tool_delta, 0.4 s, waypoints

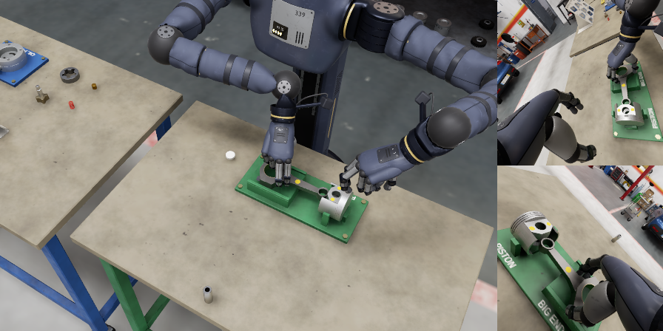R 98 1022 806, 6 100 2, -18 3 -98, 56, tips 16 14 125, 24 85 125, 7 85 125, -10 43 56, -22 42 51. L 253 853 634, 0 100 1, 100 0 -1, 67, tips 15 -6 124, 23 -88 125, 6 -87 126, -10 -40 66, -21 -39 59. Camera 1089, 0 78 63, 100 0 0

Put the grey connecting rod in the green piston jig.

R501500500499500500485t504539489i499478497m499482496r500500500l501499501 L501500500500500500499t500501500i500500500m500499500r500500499l500500500
